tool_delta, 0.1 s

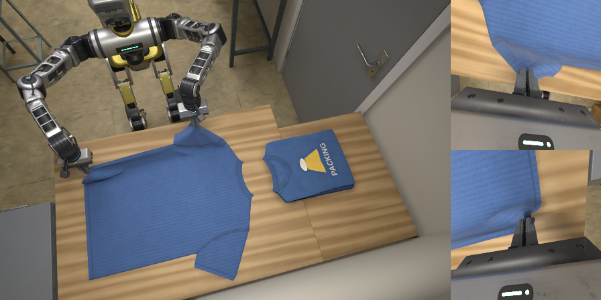R -532 1130 363, 4 99 -15, -97 0 -24, 3. L -93 1067 543, 5 98 -20, -97 0 -24, 4. Base. Camera 1223, 2 93 38, 100 -3 0

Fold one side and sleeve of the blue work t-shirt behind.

R510501499500496500501 L517500494500495500496 B500500500
